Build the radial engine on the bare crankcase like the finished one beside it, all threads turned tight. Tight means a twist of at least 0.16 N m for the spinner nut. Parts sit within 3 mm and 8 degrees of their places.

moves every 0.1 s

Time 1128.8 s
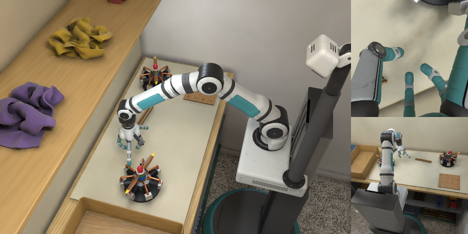C548 R451844519500600500405500530044t500470646i613463629m518524646r482524646l387463629e538729509

R507498508
R505493505
R501488500
R495483491
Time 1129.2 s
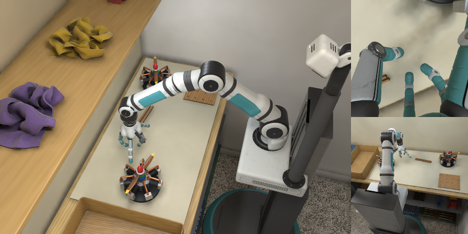C548 R452843521500600500405500530044t500470646i613463629m518524646r482524646l387463629e540727510

R490483482
R485495473500499500500
R482510468
R485516473500499500500
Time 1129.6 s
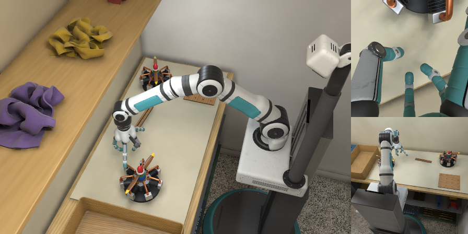C548 R446840510500600500404500530044t500470646i613463629m518524646r482524646l387463629e536731505

R491514482499499501500
R497507489499499501500
R501501493
R502498495
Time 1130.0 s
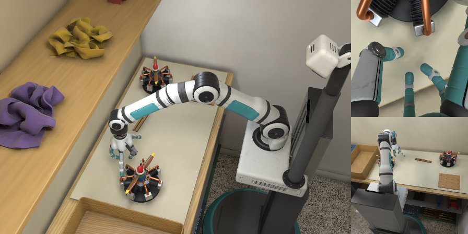C548 R443844504500600500404500528044t500470646i613463629m518524646r482524646l387463629e534734503

R502499495
R502499496
R502499497
Ri500500501
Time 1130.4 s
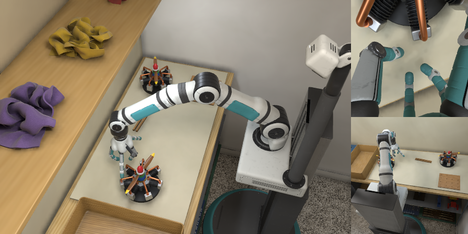C548 R443844502500600500404500528044t500470646i613463629m518524646r482524646l387463629e534734502

hold
hold
R501498503i499501501
R501498505i501500499
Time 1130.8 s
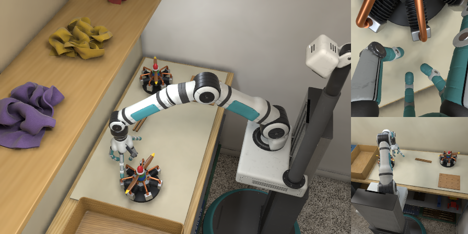C548 R443844502500600500404500528044t500470646i611464631m518524646r482524646l387463629e534734502

R500499508
R499498509i503499497
R500492506
R501484501500499500500
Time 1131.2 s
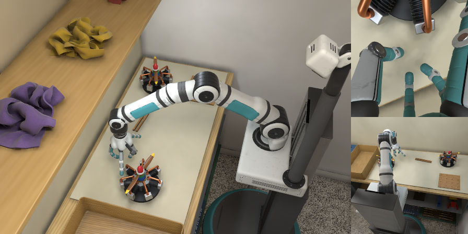C548 R443844505500600500404500528044t500470646i611464631m518524646r482524646l387463629e534734503

R501473493500493500500
R500466483500484500500
R499471469500473500500
R499482457500463500500
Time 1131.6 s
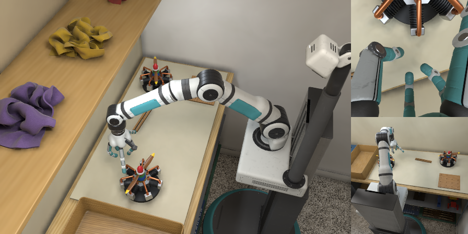C548 R442831497500600500400500505044t500470646i611464631m518524646r482524646l387463629e537730500

R497491449500456500500
R497496447500453500500
R497499446500453500500
R498501446500453500500
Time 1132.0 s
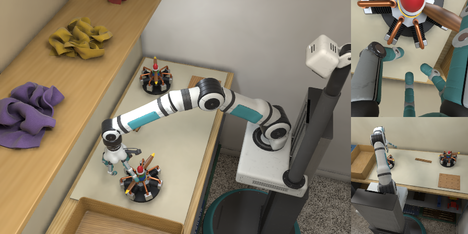C548 R441829474500600500419500441044t500470646i611464631m518524646r482524646l387463629e536732490

R498505449499455500500
R498511454499458500500
R498523465500468501500
R499531476500479501500
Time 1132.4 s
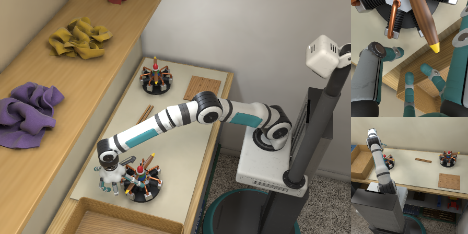C548 R440835454500600501467501405044t500470646i611464631m518524646r482524646l387463629e533740480

R500528489499490500500
R501518498
R504508503
R507502504500500501500
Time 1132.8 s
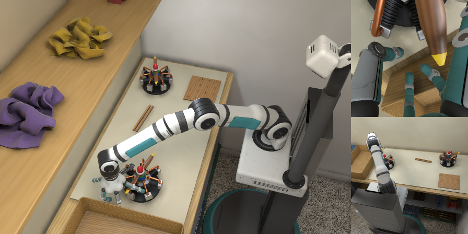C548 R440844451500600500476500403044t500470646i611464631m518524646r482524646l387463629e531745479

R508499503
R507498503
R505498502
R504499502
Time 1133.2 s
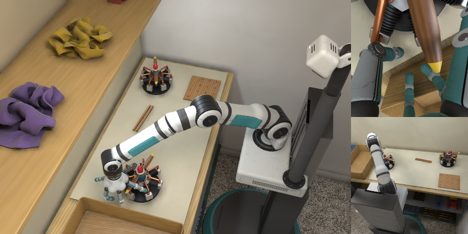C548 R442844452500600500476500403044t500470646i611464631m518524646r482524646l387463629e533741479

hold
R502498501
R502498501
Ri501499499
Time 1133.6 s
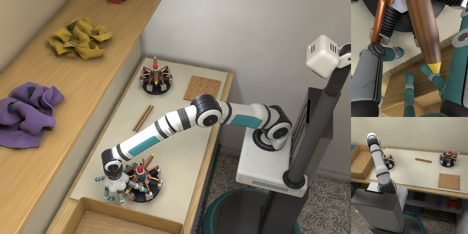C548 R442844452500600500476500403044t500470646i611464631m518524646r482524646l387463629e533741479

Ri502499498
hold
R499499500
R497498499500500499500i499500500
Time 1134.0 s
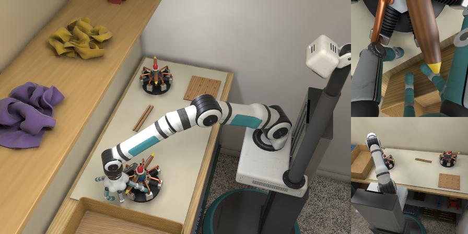C548 R442844452500600500476500403044t500470646i613463629m518524646r482524646l387463629e533741479

R494498497i500500499
R493497497
R497491498
R502481500i501500500
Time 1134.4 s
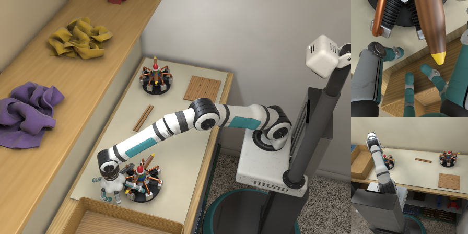C548 R439844451501600500476500403044t500470646i612464629m518524646r482524646l387463629e531745479

R511467499500502501500i500500501
R522458497500504501500i500500501
R539461493500507500500
R553472491500509500500
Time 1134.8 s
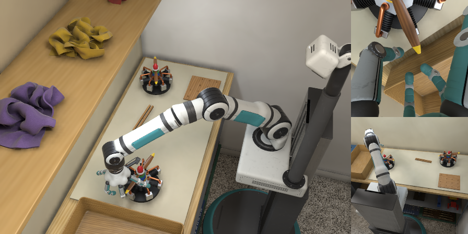C548 R449828449500600500470500404044t500470646i612463630m518524646r482524646l387463629e540730479

R562485489500511500500
R565497488500512499500
R566511488500512499500
R565523488500511499500
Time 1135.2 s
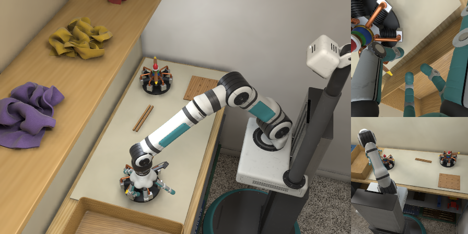C548 R476827444499600500454500411044t500470646i612464630m518524646r482524646l387463629e558713480

R562535489500511499500
R555540491500510499500
R540532494499507500500
R525520497499504500500
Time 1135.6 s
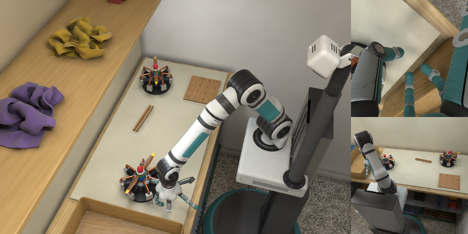C548 R497841440500600500443500418044t500470646i612464630m518524646r482524646l387463629e564710477

R512509502
R505502506
R503499508
R503498507
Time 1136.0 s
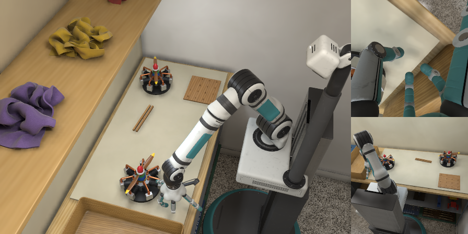C548 R502844442500600500441500419044t500470646i612464630m518524646r482524646l387463629e565709477

R502499506
R501499504
R501499503
hold
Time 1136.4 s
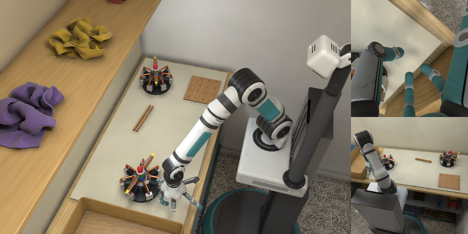C548 R502844443500600500441500419044t500470646i612464630m518524646r482524646l387464629e565709478

hold
R501499500
R501498497
R500498495
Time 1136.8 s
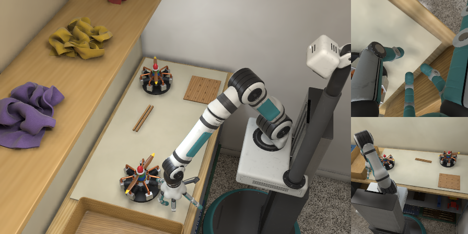C548 R502844443500600500441500419044t500470646i612464630m518524646r482524646l387464629e565709478

R499499492
R499498492
R500493495
R501487502
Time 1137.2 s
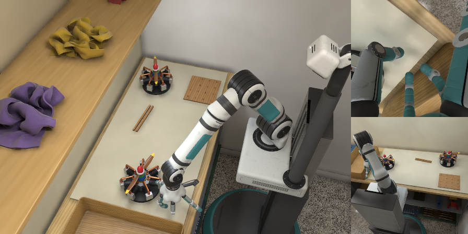C548 R501844440500600500441500419044t500470646i612464630m518524646r482524646l387464629e565709477

R502483513500500500500
R503483524500499500500
R504496535
R505511540500499500500
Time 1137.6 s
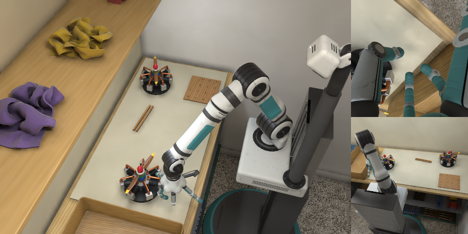C548 R502838449500600500442500419044t500470646i612464630m518524646r482524646l387464629e569706482

R504516532
R502514521501499500500
R500507512
R499502508
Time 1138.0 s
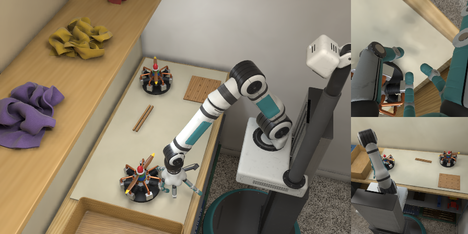C548 R502844459500600500443500418044t500470646i612464630m518524646r482524646l387464629e566706485

R498499506
R498499505
R498499504
R499499503
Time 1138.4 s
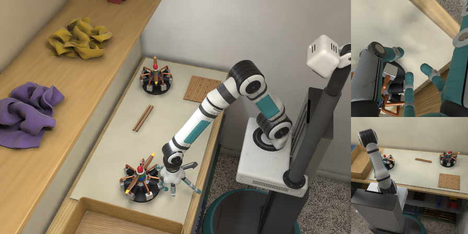C548 R501844461500600500443500418044t500470646i612464630m518524646r482524646l387463629e566706486

R500499502
hold
hold
R502499499t500496500m502504500r498504500
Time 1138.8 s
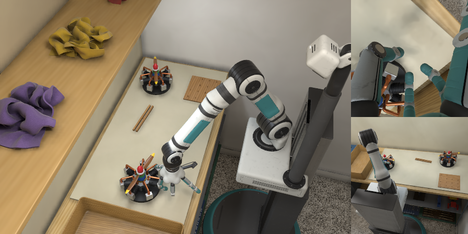C548 R501844462500600500443500418044t500470646i612464630m518524646r482524646l387463629e566706486

R504499497t500492500m504506500r496506500
R506499495t500489500m506509500r494509500
R507498494t500489500m507509500r493509500
R505493496t500489500m507510500r493510500
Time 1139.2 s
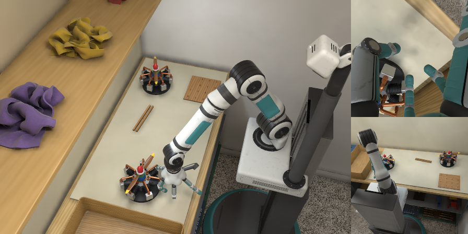C548 R502844459500600500443500418064t500459646i612464630m523532646r477532646l387463629e567706485

R502486499r495507500
R501473501
R500462502
R494456506
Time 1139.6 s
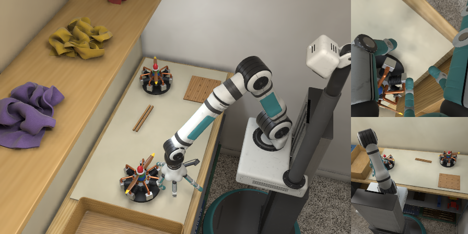C548 R502834459500600500443500418080t500452646i612464630m528539646r472539647l387463629e573702487

R485454511
R472453519
R462453526
R456455531
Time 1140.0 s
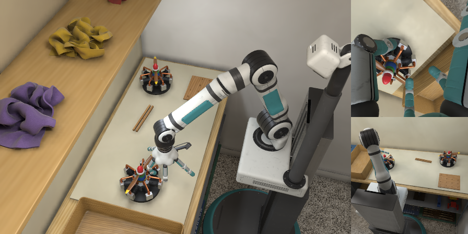C548 R491813467500600500443500418080t500452646i612464630m528539646r472539647l387463629e576701492

R453459532500500500500
R456469530
R462479527
R473489519
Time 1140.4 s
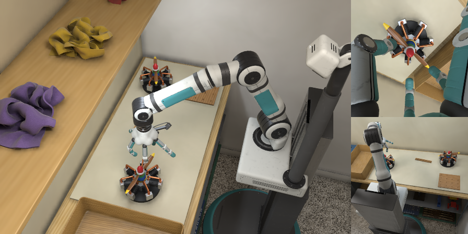C548 R472800479500600500443500418080t500452646i612464630m528539646r472539647l387463629e567704495

R484496512
R494499505
hold
R502499501
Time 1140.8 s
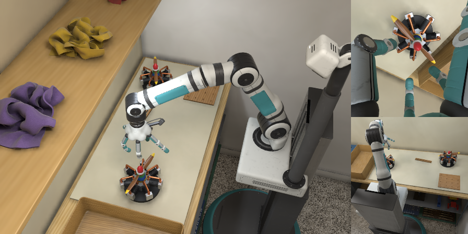C548 R467799482500600500443500418080t500452646i612464630m528539646r472539647l387463629e564706495

hold
hold
hold
hold
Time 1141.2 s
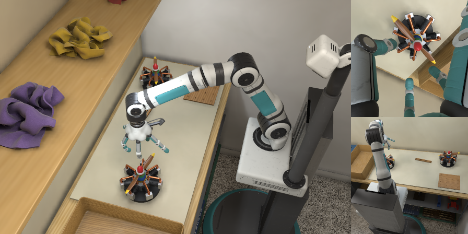C548 R467799482500600500443500418080t500452646i612464630m528539646r472539647l387463629e564706495

hold
hold
hold
hold
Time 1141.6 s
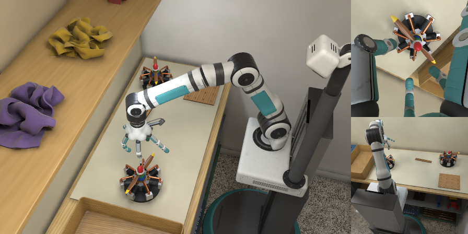C548 R467799482500600500443500418080t500452646i612464630m528539646r472539647l387463629e564706495

done
